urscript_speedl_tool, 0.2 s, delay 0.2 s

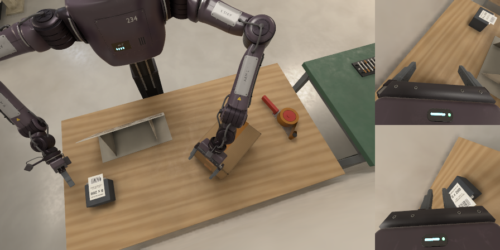R -533 846 78, 44 50 -74, -60 78 17, 24. L 39 816 145, -42 79 -44, -73 0 69, 109. Base. Camera 1069, -2 92 38, 100 3 0

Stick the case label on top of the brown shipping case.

speedl(in_tool([-0.098, 0.176, -0.055, 0.44, -0.10, 0.69]), a=5) # right
rq_move(200) # right
speedl(in_tool([0.000, 0.000, 0.000, 0.00, 0.00, 0.00]), a=5) # left
rq_move(1) # left
set_base([0.000, 0.000, 0.00])
